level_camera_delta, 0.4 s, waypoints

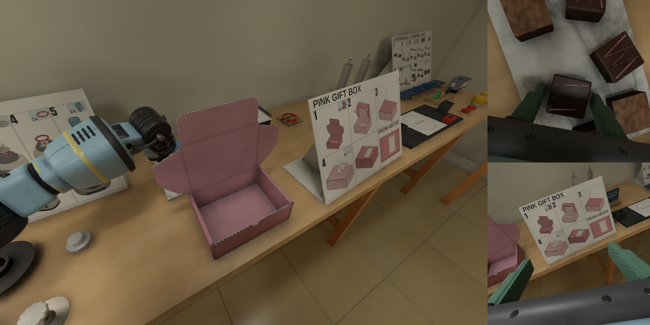R 448 139 143, -23 42 88, 97 0 26, 110. L -217 435 458, 0 93 36, 100 0 0, 65. Base. Head 0 43. Camera 469, 0 68 73, 100 0 0

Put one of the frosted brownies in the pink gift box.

R500500500 L500501500500500500480 B500500500 E499500
